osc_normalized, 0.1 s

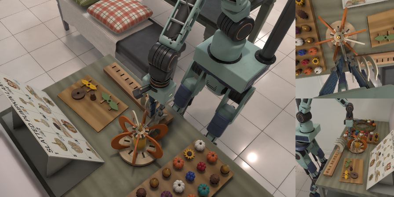R 466 20 151, 1 0 -100, 9 -100 0, 16. Base. Camera 888 368 939, -45 -42 -79, -73 68 6

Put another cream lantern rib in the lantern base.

[-0.026, -0.037, 0.099, 0.000, 0.000, 0.000, 0.77, 0.000, 0.000, 0.000]
